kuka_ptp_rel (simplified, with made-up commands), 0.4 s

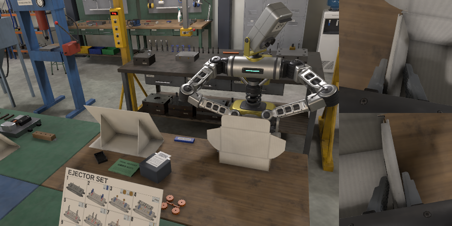R joints 74 24 -108 109 -141 87 -88, 432 -96 27, 49 -21 -85, 0 -97 24, 24. L joints 85 34 -119 118 -142 76 -82, 430 149 43, 51 15 -85, 0 -99 -17, 29. Torso joints 476. Base. Camera 1689 193 939, -81 -37 -46, -38 92 -8

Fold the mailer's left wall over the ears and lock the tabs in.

R: GRIP(21.4)
L: PTP_REL {A1 -0.15, A2 -1.44, A3 -0.46, A4 -1.07, A5 0.81, A6 1.68, A7 -0.37}
L: GRIP(24.8)
